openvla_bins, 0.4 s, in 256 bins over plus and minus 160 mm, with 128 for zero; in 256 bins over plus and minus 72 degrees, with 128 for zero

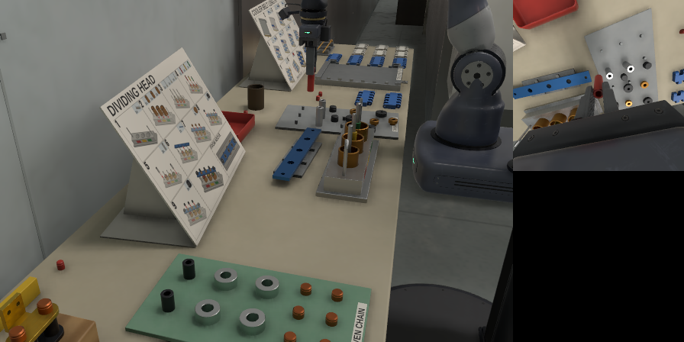R 145 -272 1346, 1 89 46, 29 -44 85, 17. Base. Camera 551, -1 -89 -46

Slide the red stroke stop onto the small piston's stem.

142 149 58 128 113 121 22 128 128 128
